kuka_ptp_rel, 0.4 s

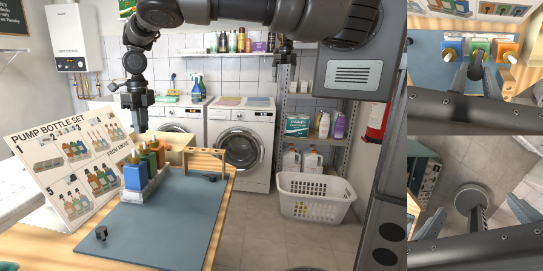R joints 135 53 -129 139 -71 16 -166, 369 -350 331, 0 0 -100, -42 -91 1, 110. L joints 101 36 -117 74 -73 14 138, 603 372 227, -1 0 -100, 17 -99 0, 27. Torso joints 875. Base. Camera -2 883 453, 54 -78 -32, -82 -57 -1

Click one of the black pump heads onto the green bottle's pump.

R: PTP_REL {A1 0.03, A2 0.04, A3 0.00, A4 0.08, A5 -0.01, A6 -0.02, A7 0.04}
L: PTP_REL {A1 -1.36, A2 -0.73, A3 0.86, A4 -0.54, A5 0.60, A6 -0.79, A7 7.75}
L: GRIP(15.3)
